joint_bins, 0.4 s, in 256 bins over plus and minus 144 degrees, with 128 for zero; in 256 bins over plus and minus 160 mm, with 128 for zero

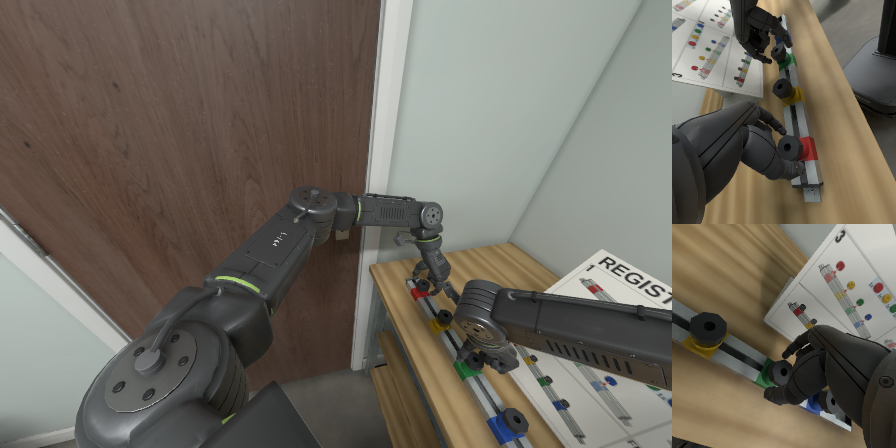R joints 108 2 -123 97 84 -74 134, 475 23 56, -14 11 -98, 76 -63 -18, 30, tips 12 10 104, 13 69 105, 5 36 58, -8 33 51, -18 33 46. L joints 90 35 -103 66 122 -69 -77, 579 188 57, 3 18 -98, 15 97 18, 29, tips 14 -10 105, 13 -68 106, 6 -36 58, -8 -35 50, -18 -34 46. Torso joints 680. Base. Camera 117 64 548, 57 59 -57, 71 -70 0

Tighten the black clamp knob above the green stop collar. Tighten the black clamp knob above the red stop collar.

128 134 128 135 118 138 106 94 128 128 128 128 127 128 128 129 131 128 128 129 128 128 131 132 133 122 139 121 143 160 94 128 128 128 128 128 128 128 128 131 128 129 130 127 128 128 128 128 128 128
